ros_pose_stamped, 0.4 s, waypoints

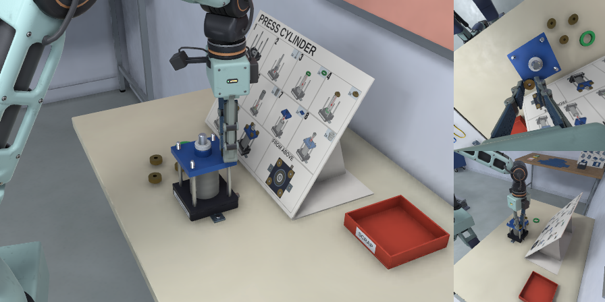R 436 274 941, 0 0 -100, 4 100 0, 27. Base. Camera 256 -566 1474, 17 83 -54, 98 -21 -1
pose: {position: {x: 0.4364, y: 0.2743, z: 0.9405}, orientation: {x: 0.019, y: 1.000, z: -0.001, w: 0.001}}
gripper: {position: 0.0265}
base: {forward: 0.0000, left: 0.0000, turn_left: 0.000}

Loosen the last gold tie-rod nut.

pose: {position: {x: 0.4367, y: 0.2743, z: 0.9399}, orientation: {x: 0.019, y: 1.000, z: -0.001, w: 0.001}}
gripper: {position: 0.0415}
base: {forward: -0.0001, left: 0.0002, turn_left: 0.000}
